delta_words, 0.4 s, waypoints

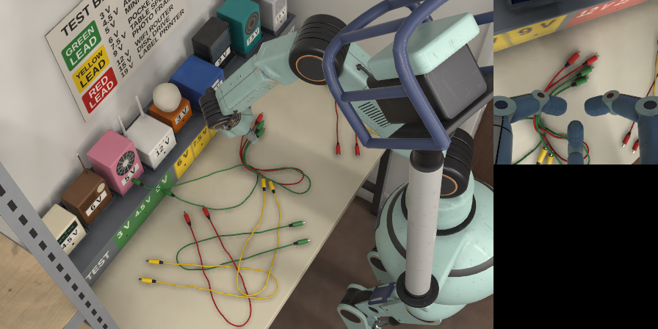R -108 1429 1024, 17 88 44, 98 -21 5, 22, tips 0 -19 133, 16 10 132, -17 9 133. Base. Camera 1541, -6 84 53, 100 7 0

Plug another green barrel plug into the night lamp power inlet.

R right 13 down 59 away 20 tipnear 2 cw 11 close 1t500499501i500499500m501499499 B500500500
